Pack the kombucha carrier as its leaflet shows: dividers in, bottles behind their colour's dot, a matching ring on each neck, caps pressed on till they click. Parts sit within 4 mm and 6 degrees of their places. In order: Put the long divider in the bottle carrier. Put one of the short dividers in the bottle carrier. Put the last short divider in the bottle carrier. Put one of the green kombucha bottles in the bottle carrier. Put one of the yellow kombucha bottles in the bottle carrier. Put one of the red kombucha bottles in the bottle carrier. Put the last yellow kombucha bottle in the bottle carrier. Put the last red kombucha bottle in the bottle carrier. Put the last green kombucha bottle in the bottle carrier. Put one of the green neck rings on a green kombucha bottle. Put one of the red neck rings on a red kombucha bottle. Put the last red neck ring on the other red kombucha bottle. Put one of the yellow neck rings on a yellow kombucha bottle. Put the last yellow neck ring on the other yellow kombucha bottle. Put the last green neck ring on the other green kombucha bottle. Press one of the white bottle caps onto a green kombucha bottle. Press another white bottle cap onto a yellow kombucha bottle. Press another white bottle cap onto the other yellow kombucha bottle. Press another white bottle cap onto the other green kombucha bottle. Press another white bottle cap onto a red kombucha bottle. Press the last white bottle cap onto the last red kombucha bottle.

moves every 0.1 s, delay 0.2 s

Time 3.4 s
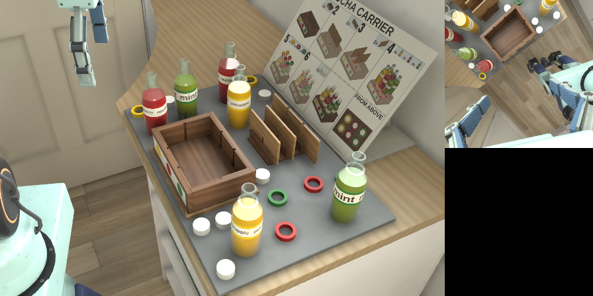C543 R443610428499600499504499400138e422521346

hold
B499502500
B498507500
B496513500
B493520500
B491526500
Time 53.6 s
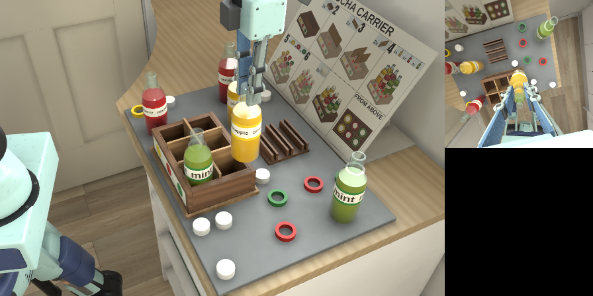C543 R510616418500600499543499410025e427526396

R449494525
R449496523
R456503520500500501500
R465510515
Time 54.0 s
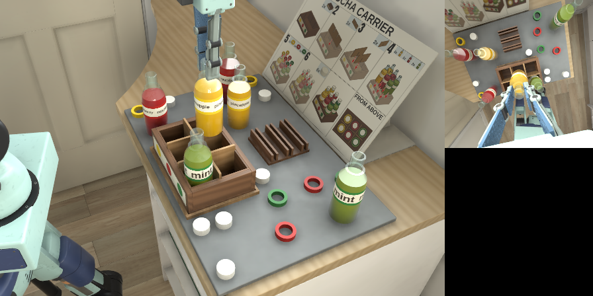C543 R490613433501600500543500410025e415522391

R479513509
R491511504
R498506501
hold
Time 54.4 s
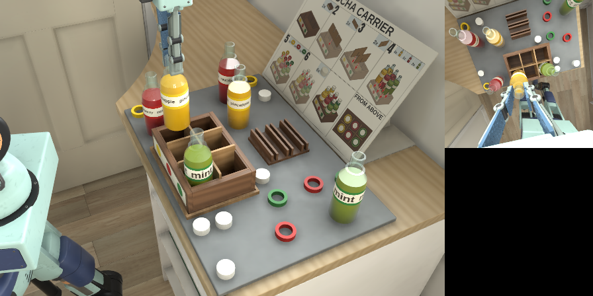C543 R475617439501600500543500410025e409521387

hold
hold
hold
R501503500
R501507500
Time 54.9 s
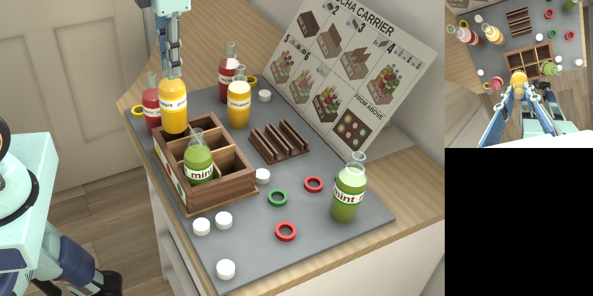C543 R475619440500600500543500410025e410521387

R500511500
R500513500
R500516500
R500518500
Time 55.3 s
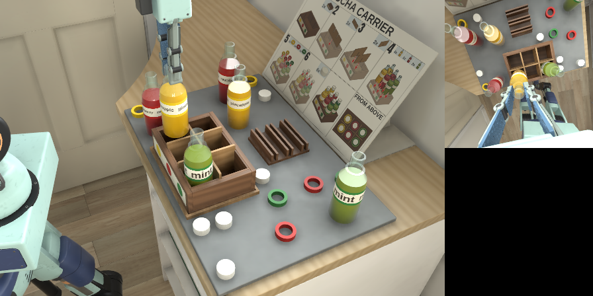C543 R475622440500600500543500410025e410522388

R500523500
R499527499
R500523500
R500516500
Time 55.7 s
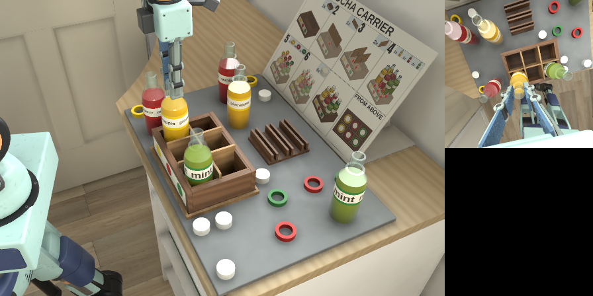C543 R475632440500600500543500410025e413522391

R500510500
R499506499
R500502500
R500503500
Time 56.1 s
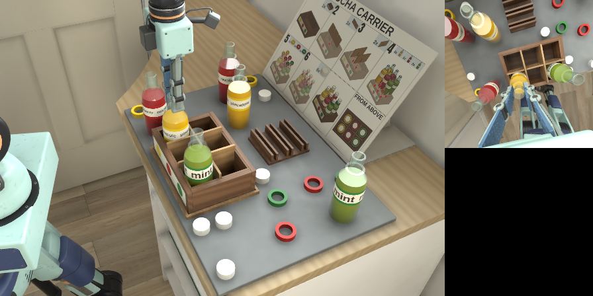C543 R475639440500600500543500410025e416523394

hold
hold
R500502500500500500515
R500500500
hold
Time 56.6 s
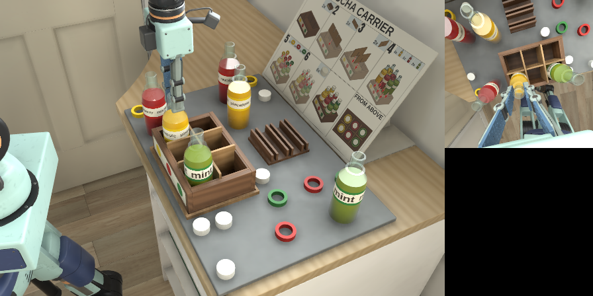C543 R475639440500600500543500410025e416523394

hold
hold
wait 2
R500493500
R499485500
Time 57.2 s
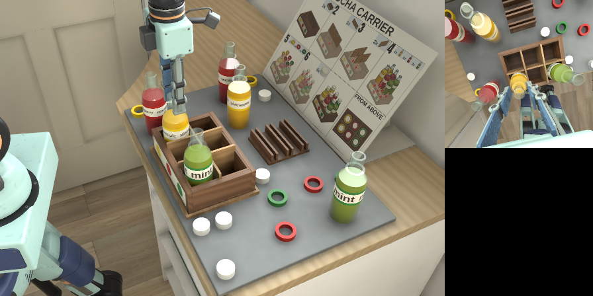C543 R475639440500600500543500410040e416523394

R498477502
R496473506500500500515
R491476516
R484484527
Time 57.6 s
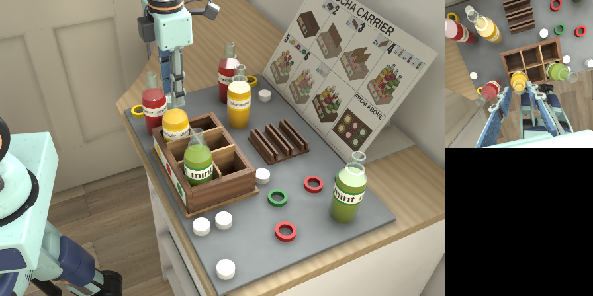C543 R475633440500600500543500410040e414522392

R479494537
R476502541
R478508537
R483512529e502504518
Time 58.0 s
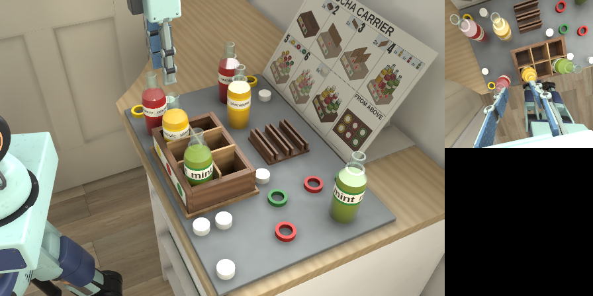C543 R468626451500600500543500410055e412522392

R490513516
R496511506
R500506500
hold
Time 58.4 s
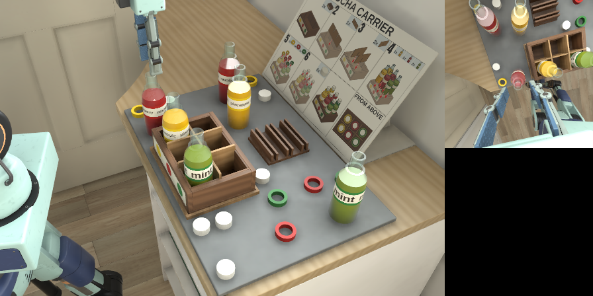C543 R461630463500600499543499410055e413524399

R499500500500500500500
hold
R500500500
hold
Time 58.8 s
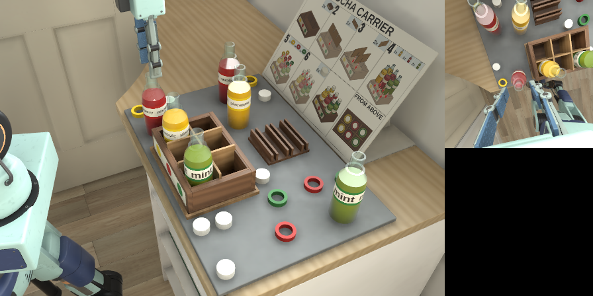C543 R461632463500600500543500410055e413524400

hold
R500505500
R500511500
R500518501
R500521500
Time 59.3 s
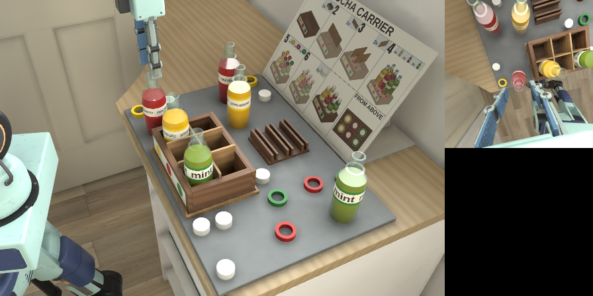C543 R461633463500600500543500410055e413524400

R500518500
R500511500
R500505500
hold
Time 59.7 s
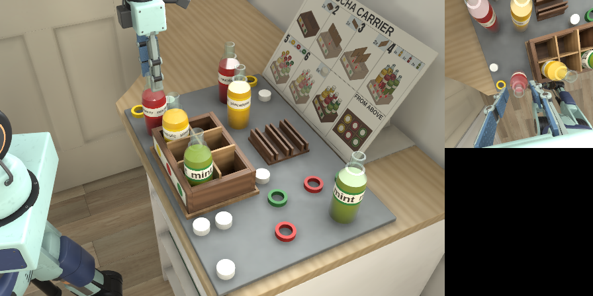C543 R461641463500600500543500410055e415525403

hold
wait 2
R500500500500500500460
R500500500500500500460
R500500500500500500460
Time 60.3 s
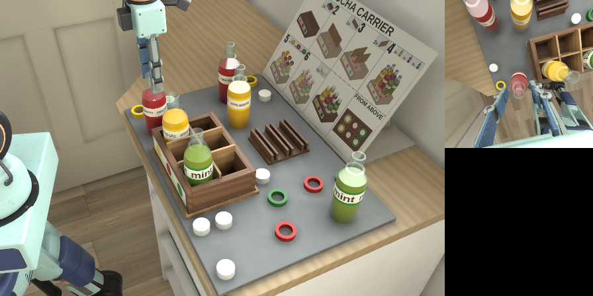C543 R461642463500600500543500410055e415525404

R500500500500500500464
hold
hold
hold
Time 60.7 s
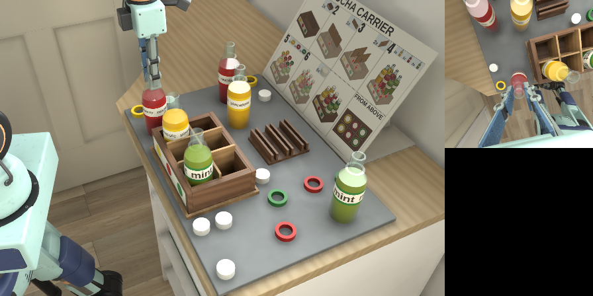C543 R461642463500600500543500410025e415525404

hold
R500492500
R500482500
R501466500
R503453500
R510446498
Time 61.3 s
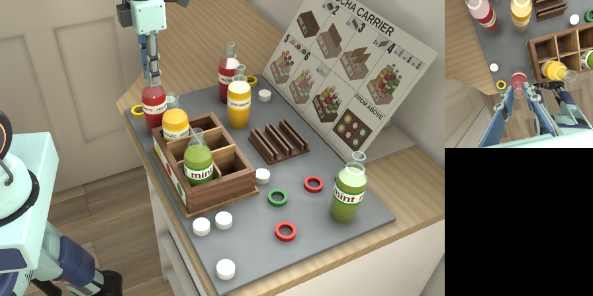C543 R461638463500600500543500410025e415525402

R518449496
R532461492
R544471488
R548481481
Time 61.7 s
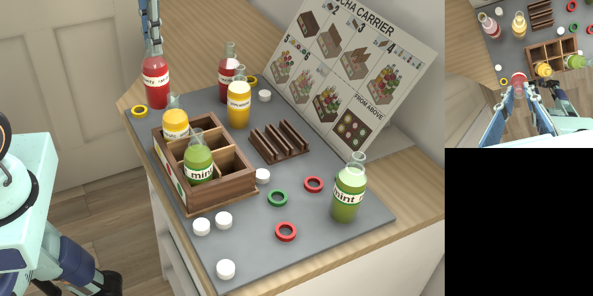C543 R465618462500600500543500410025e412523396

R547485474
R538487464
R530488456
R522497455
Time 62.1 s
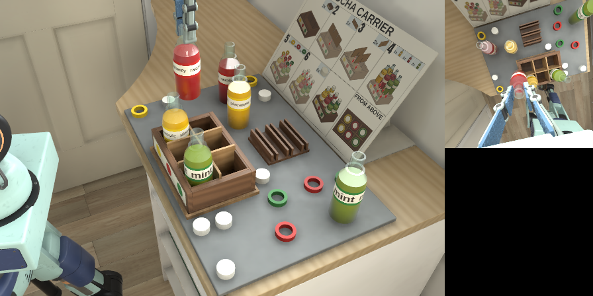C543 R484608455499600500543500410025e418524399

R516509460
R510523472
R505529484
R502525494
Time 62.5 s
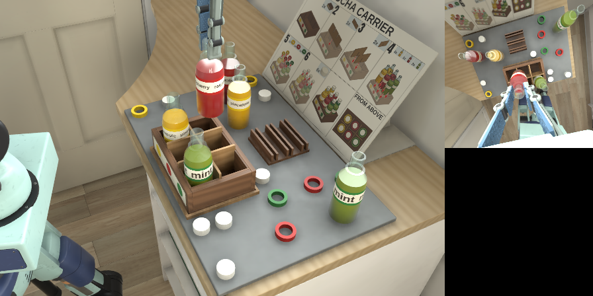C543 R495608436500600500543500410025e419524394

R500516498
hold
R500500500
hold
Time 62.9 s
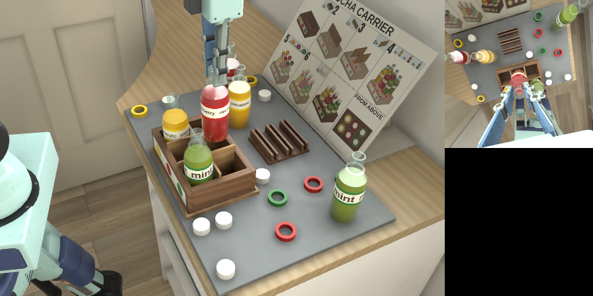C543 R496618432500600500543500410025e420524395

hold
hold
R499504500
R499510501
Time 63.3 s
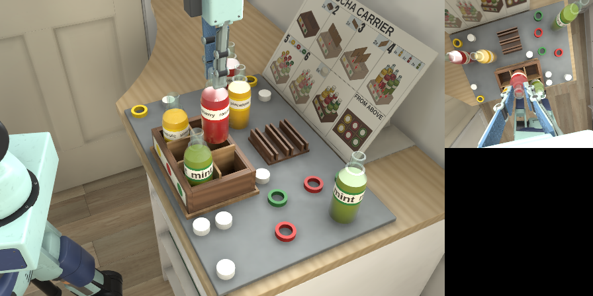C543 R496619432500600500543500410025e421524395

R500514501
R500516500
R500523500
R499529500
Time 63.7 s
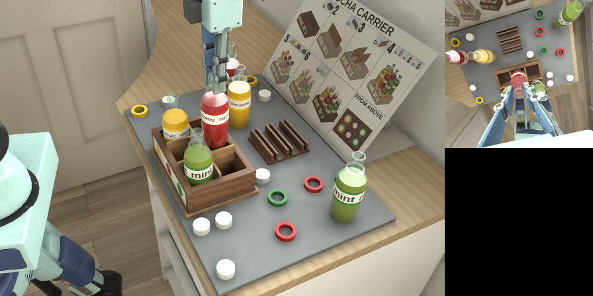C543 R496623432500600500543500410025e422524396

R500527500e507504510
R499521499
R499513499
R500508500
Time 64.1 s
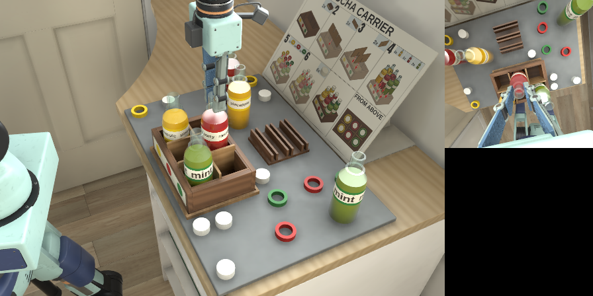C543 R496634432500600500543500410025e425526399

R500503500
hold
hold
hold
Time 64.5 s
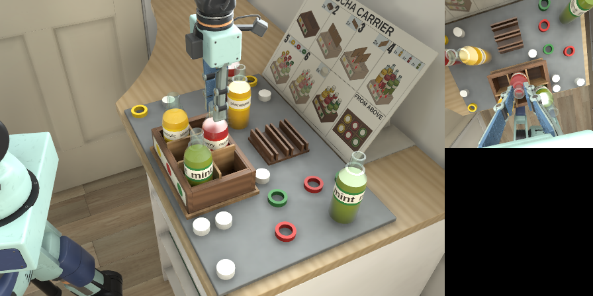C543 R496639432500600500543500410025e426527400

R500501500500500501515
hold
hold
hold
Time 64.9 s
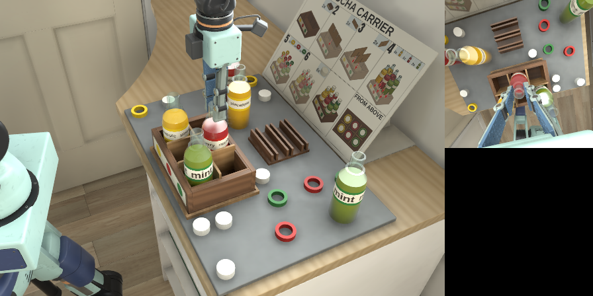C543 R496639432500600500543500410028e426527400

hold
hold
R500491500
R500481501
R502474506
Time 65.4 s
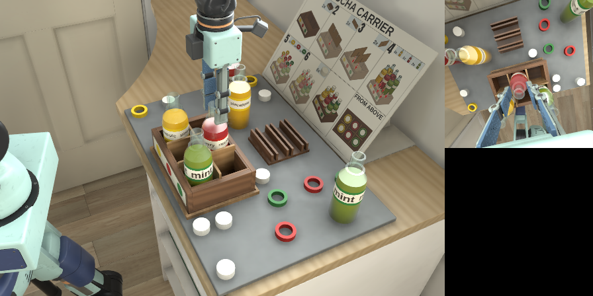C543 R496639432500600500543500410040e426527401

R506472515500500500515
R513478532
R518487548
R522496558
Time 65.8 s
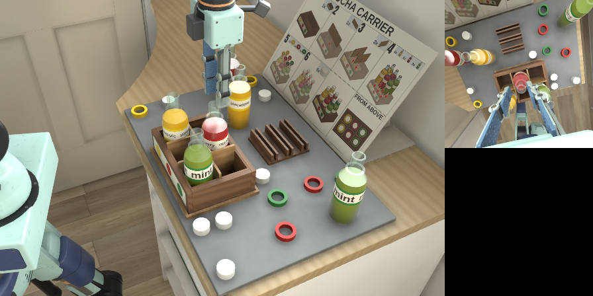C543 R497629435500600500543500410040e424526399

R522502560
R520507553
R516511542
R510513525
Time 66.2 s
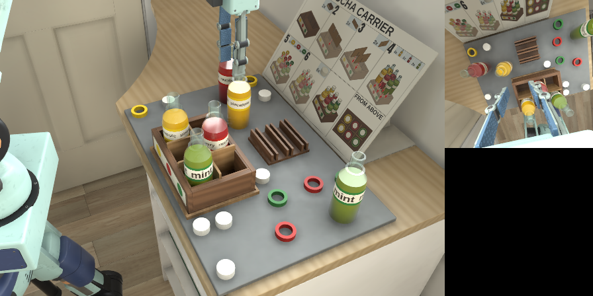C543 R506625458499600499543500410055e434534413

R504513511
R501508503
hold
hold
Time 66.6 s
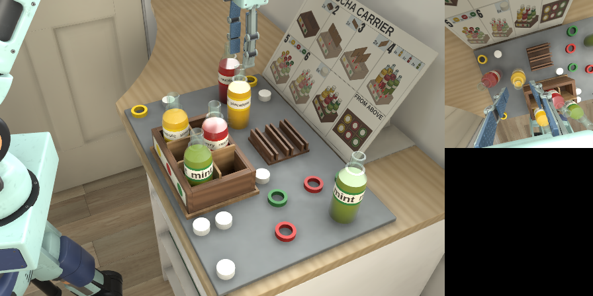C543 R510630470499600499543500410055e441541421

hold
hold
R500506500
R500513500
R501520500
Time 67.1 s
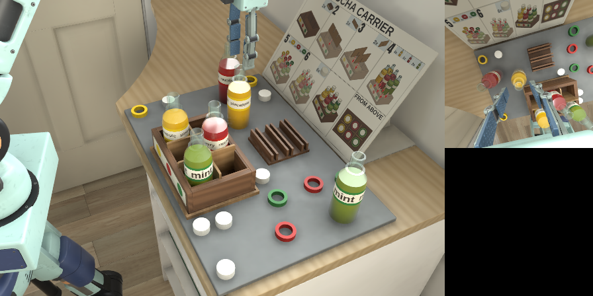C543 R510631471500600500543500410055e441541421

R501522500
R500519500
R500512500e499503505
R500506500
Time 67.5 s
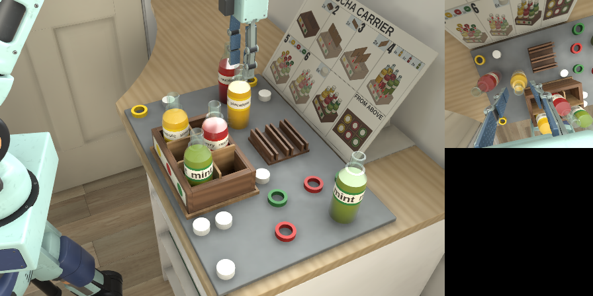C543 R510639471500600500543500410055e442543422

hold
hold
hold
hold
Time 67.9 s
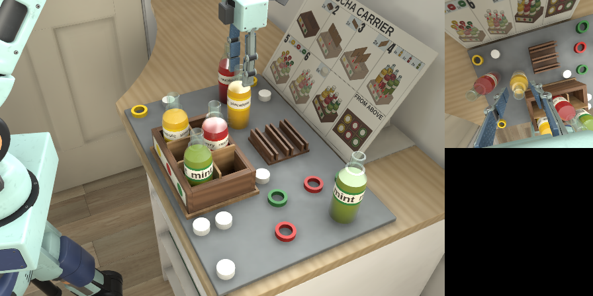C543 R510642471500600500543500410055e442543424

R500500500500500500460
R500500500500500500460
R500500500500500500460
R500500500500500500462
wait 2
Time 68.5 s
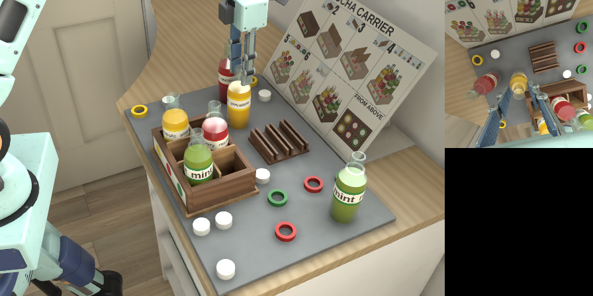C543 R510642471500600500543500410038e442543424

hold
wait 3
R500491500
R499480500
R497464497
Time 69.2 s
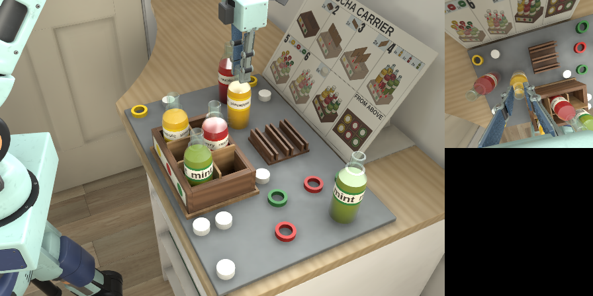C543 R510642471500600500543500410025e442543424

R494454493
R488454486
R481463478
R473474470
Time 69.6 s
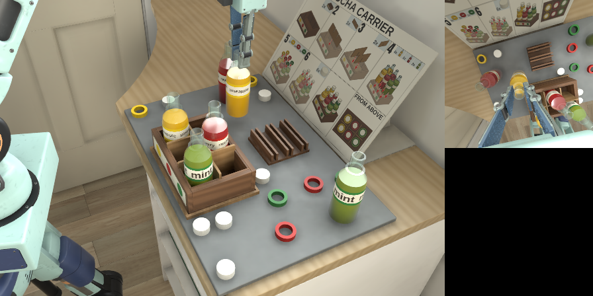C543 R509629469500600500543500410025e439540420

R468481464
R468490463
R471496467
R480503478
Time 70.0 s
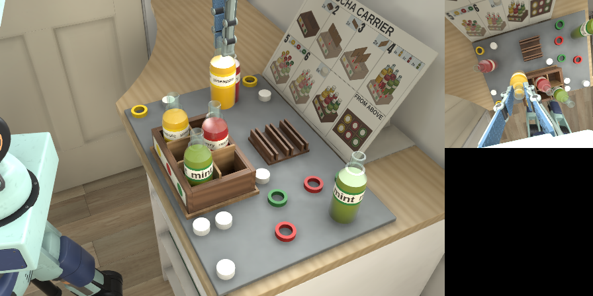C543 R499617457501600501543500410025e427529408

R490507489
R497505496
R499501499
hold
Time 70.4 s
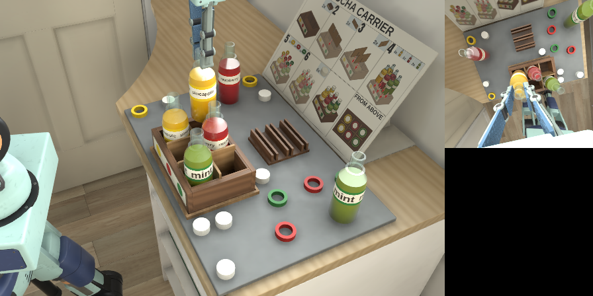C543 R490618447500600500543500410025e420525399

hold
hold
R500504500
R499510500
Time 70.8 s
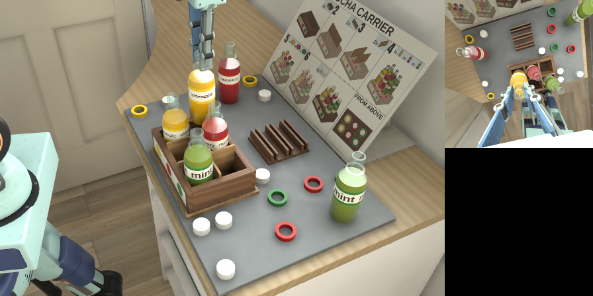C543 R490618447500600500543500410025e420525399

R499515499
R499517499
R500523500
R500528500
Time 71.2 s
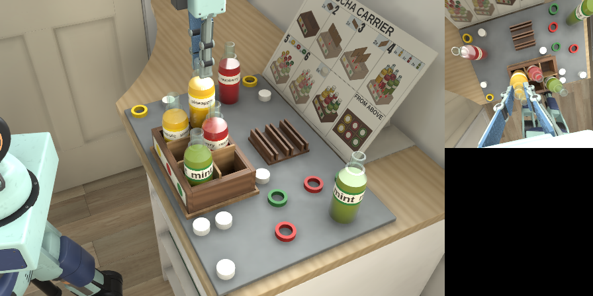C543 R489624446500600500543500410025e420525400

R500527500
R499522499
R500515499
R500510500
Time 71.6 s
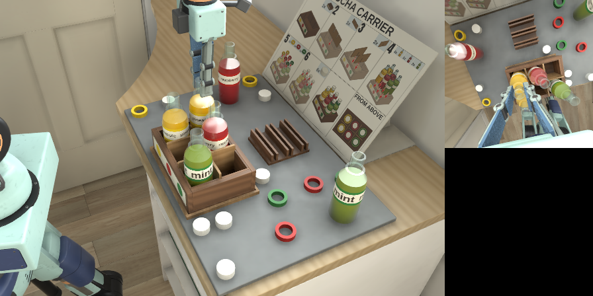C543 R490635447500600500543500410025e423527403

hold
hold
hold
R500501499500500500515
